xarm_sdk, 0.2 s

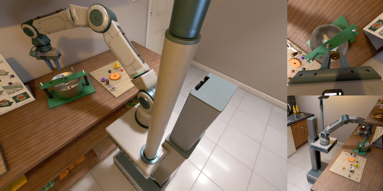R 632 217 195, 0 0 -100, 65 76 0, 28. Base. Camera -166 336 678, 43 -52 -74, -72 -69 6
arm.set_servo_cartesian([632.1, 216.8, 194.8, 180.0, 0.2, 139.6])
arm.set_gripper_position(219)
base.move(0.0, 0.0, 0.0)

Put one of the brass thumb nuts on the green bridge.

arm.set_servo_cartesian([627.2, 273.5, 193.6, 179.5, 0.0, 145.1])
arm.set_gripper_position(0)
base.move(0.2, 0.0, 0.0)
